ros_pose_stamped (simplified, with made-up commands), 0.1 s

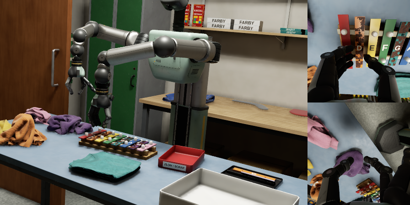R 448 -384 984, 0 0 -100, -90 43 0, 24, tips 0 -22 145, 23 102 129, 0 20 147, -23 102 129. L 580 -2 903, -1 -1 -100, -17 99 -1, 26, tips 0 22 145, 23 -21 146, 0 -21 146, -23 -21 146. Base. Camera 1764 1395 1380, -73 -66 -19, -68 73 8
right_pose: {position: {x: 0.4475, y: -0.3844, z: 0.9839}, orientation: {x: -0.534, y: 0.846, z: 0.001, w: 0.002}}
right_gripper: {position: 0.0244}
right_thumb: {thumb_x: 0.0000, thumb_y: -0.0217, thumb_z: 0.1450}
right_index: {index_x: 0.0230, index_y: 0.1020, index_z: 0.1292}
right_middle: {middle_x: 0.0000, middle_y: 0.0204, middle_z: 0.1466}
right_ring: {ring_x: -0.0230, ring_y: 0.1022, ring_z: 0.1290}
left_pose: {position: {x: 0.5800, y: -0.0021, z: 0.9028}, orientation: {x: 0.083, y: -0.997, z: 0.006, w: 0.005}}
left_gripper: {position: 0.0261}
left_thumb: {thumb_x: 0.0000, thumb_y: 0.0224, thumb_z: 0.1449}
left_index: {index_x: 0.0230, index_y: -0.0211, index_z: 0.1465}
left_middle: {middle_x: 0.0000, middle_y: -0.0213, middle_z: 0.1463}
left_ring: {ring_x: -0.0230, ring_y: -0.0209, ring_z: 0.1463}
base: {forward: 0.0000, left: 0.0000, turn_left: 0.000}

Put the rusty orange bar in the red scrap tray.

right_pose: {position: {x: 0.4473, y: -0.3843, z: 0.9834}, orientation: {x: -0.534, y: 0.846, z: 0.002, w: 0.001}}
right_thumb: {thumb_x: 0.0000, thumb_y: -0.0223, thumb_z: 0.1446}
right_index: {index_x: 0.0230, index_y: 0.1020, index_z: 0.1291}
right_middle: {middle_x: 0.0000, middle_y: 0.0213, middle_z: 0.1471}
right_ring: {ring_x: -0.0230, ring_y: 0.1022, ring_z: 0.1289}
left_pose: {position: {x: 0.5799, y: -0.0049, z: 0.8969}, orientation: {x: 0.118, y: -0.993, z: 0.000, w: 0.003}}
left_gripper: {position: 0.0269}
left_thumb: {thumb_x: 0.0000, thumb_y: 0.0227, thumb_z: 0.1447}
left_index: {index_x: 0.0230, index_y: -0.0215, index_z: 0.1462}
left_middle: {middle_x: 0.0000, middle_y: -0.0217, middle_z: 0.1464}
left_ring: {ring_x: -0.0230, ring_y: -0.0213, ring_z: 0.1464}
